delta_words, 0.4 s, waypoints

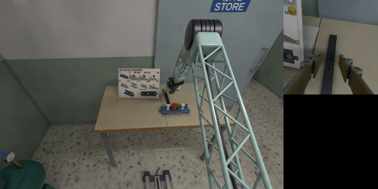R 260 809 1034, -3 80 60, 100 0 5, 51. Camera 1670, 0 63 78, 100 0 0

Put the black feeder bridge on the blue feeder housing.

R left 1 down 31 away 9 tipaway 0
